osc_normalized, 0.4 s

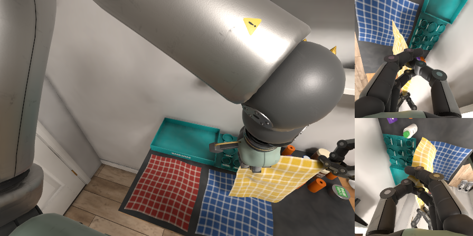R 444 -292 302, 28 31 -91, -94 -11 -33, 0, tips 0 0 143, 23 -8 143, 0 12 150, -23 -6 143. L 404 -96 300, 38 -16 -91, 90 28 33, 0, tips 0 -1 143, 23 8 142, 0 -14 150, -23 8 143. Base. Camera 132 16 650, 69 23 -69, 31 -95 -1

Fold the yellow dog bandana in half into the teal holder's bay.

[0.002, 0.031, 0.007, -0.005, 0.001, 0.000, 1.00, 0.000, 0.000, 0.000, 0.000, 0.000, 0.000, 0.000, 0.000, 0.000, 0.000, 0.000, 0.000, 0.002, 0.031, 0.002, 0.000, 0.000, 0.000, 1.00, 0.000, 0.000, 0.000, 0.000, 0.000, 0.000, 0.000, 0.000, 0.000, 0.000, 0.000, 0.000, 0.002, 0.007, 0.002]
